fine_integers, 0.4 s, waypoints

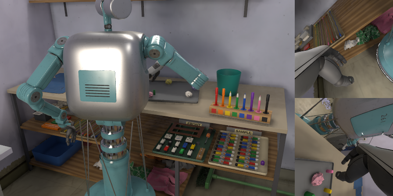R 364 -146 893, 33 38 -87, -76 65 0, 16, tips 15 25 124, 15 69 125, 6 44 74. L 111 323 564, -26 0 -97, -97 0 26, 46, tips 15 -16 124, 21 -77 125, 4 -77 125. Base. Camera -1258 -467 1456, 91 19 -38, 19 -98 -4
36357,-14567,89261,-11016,24126,2967,1588,1489,2534,12379,1500,6883,12526,629,4360,7419,11067,32305,56399,20770,-20849,-2737,4636,1512,-1605,12427,2106,-7740,12538,429,-7741,12503,0,0,0

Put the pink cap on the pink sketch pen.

38625,-7675,85378,-13583,22911,3685,1596,1503,2515,12382,1500,6791,12518,623,4374,7445,11061,32306,56395,20769,-20848,-2723,4645,1530,-1624,12439,2103,-7760,12540,427,-7735,12508,0,-1,0
